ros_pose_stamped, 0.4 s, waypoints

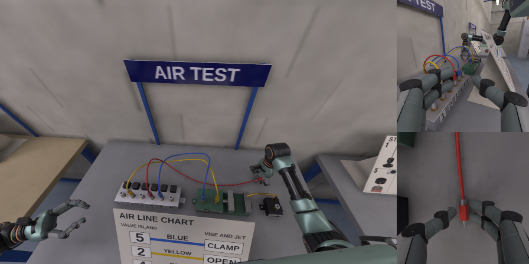R 439 -357 31, 0 0 -100, 100 8 0, 19, tips 0 -18 145, 12 18 147, -12 18 147. L 309 382 182, 20 -98 1, -98 -20 -8, 28, tips 0 23 145, 12 -22 147, -12 -22 146. Base. Camera 132 -7 739, 69 -7 -72, -10 -99 0
right_pose: {position: {x: 0.4391, y: -0.3575, z: 0.0307}, orientation: {x: -0.679, y: -0.735, z: 0.000, w: 0.001}}
right_gripper: {position: 0.0194}
right_thumb: {thumb_x: 0.0000, thumb_y: -0.0184, thumb_z: 0.1451}
right_index: {index_x: 0.0115, index_y: 0.0184, index_z: 0.1467}
right_middle: {middle_x: -0.0115, middle_y: 0.0178, middle_z: 0.1468}
left_pose: {position: {x: 0.3094, y: 0.3822, z: 0.1815}, orientation: {x: 0.529, y: -0.465, z: 0.568, w: 0.427}}
left_gripper: {position: 0.0282}
left_thumb: {thumb_x: 0.0000, thumb_y: 0.0232, thumb_z: 0.1454}
left_index: {index_x: 0.0115, index_y: -0.0223, index_z: 0.1465}
left_middle: {middle_x: -0.0115, middle_y: -0.0220, middle_z: 0.1465}
base: {forward: 0.0000, left: 0.0000, turn_left: 0.000}

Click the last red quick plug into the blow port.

right_pose: {position: {x: 0.4391, y: -0.3568, z: 0.0211}, orientation: {x: -0.678, y: -0.735, z: 0.000, w: 0.001}}
right_gripper: {position: 0.0217}
right_thumb: {thumb_x: 0.0000, thumb_y: -0.0198, thumb_z: 0.1456}
right_index: {index_x: 0.0115, index_y: 0.0190, index_z: 0.1471}
right_middle: {middle_x: -0.0115, middle_y: 0.0188, middle_z: 0.1462}
left_pose: {position: {x: 0.3094, y: 0.3822, z: 0.1816}, orientation: {x: 0.528, y: -0.465, z: 0.568, w: 0.426}}
left_gripper: {position: 0.0281}
left_thumb: {thumb_x: 0.0000, thumb_y: 0.0238, thumb_z: 0.1459}
left_index: {index_x: 0.0115, index_y: -0.0228, index_z: 0.1470}
left_middle: {middle_x: -0.0115, middle_y: -0.0220, middle_z: 0.1464}
base: {forward: 0.0000, left: -0.0001, turn_left: 0.000}
